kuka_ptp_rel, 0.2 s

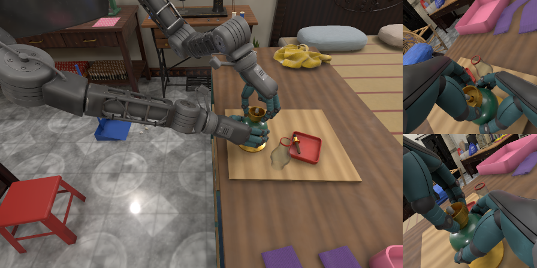R joints 62 -10 -102 44 153 13 0, 611 271 84, 5 89 -45, 100 -5 0, 75, tips 15 1 125, 21 90 126, 4 91 125, -12 86 121. L joints 24 21 -16 99 9 -84 29, 612 270 135, 0 1 -100, -97 -22 0, 41, tips 16 -18 125, 23 -73 125, 6 -75 125, -10 -41 64. Torso joints 372. Base. Camera 870 -175 541, -53 47 -70, 68 73 -2

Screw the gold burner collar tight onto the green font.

R: GRIP(59.9)
L: PTP_REL {A1 1.18, A2 5.43, A3 0.79, A4 -3.17, A5 20.66, A6 5.88, A7 -24.19}
L: GRIP(25.7)
L: SET_index({index_x -0.3, index_y 1.7, index_z 0.8})
L: SET_middle({middle_x 0.1, middle_y 1.6, middle_z 0.0})
L: SET_ring({ring_x 0.0, ring_y -0.1, ring_z -2.1})
